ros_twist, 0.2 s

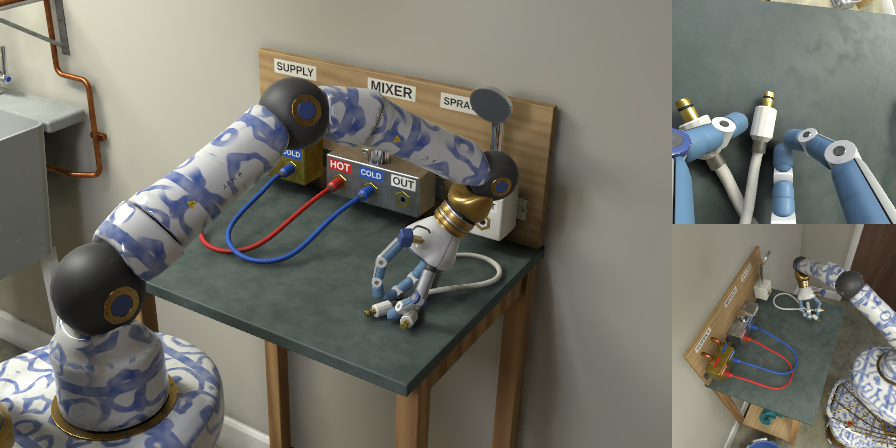R 498 -110 19, -43 44 -79, 59 80 12, 25, tips 0 -44 145, 7 4 147, -8 3 147. Base. Camera -477 -827 763, 68 57 -46, 64 -77 -1

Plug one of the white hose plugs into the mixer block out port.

twist: {linear: {x: 0.000, y: 0.000, z: 0.000}, angular: {x: 0.00, y: 0.00, z: 0.00}}
gripper: {position: 0.019}
thumb: {thumb_x: 0.000, thumb_y: 0.032, thumb_z: 0.005}
index: {index_x: 0.000, index_y: 0.000, index_z: 0.000}
middle: {middle_x: 0.000, middle_y: 0.000, middle_z: 0.000}
cmd_vel: {linear: {x: 0.000, y: 0.000}, angular: {z: 0.00}}
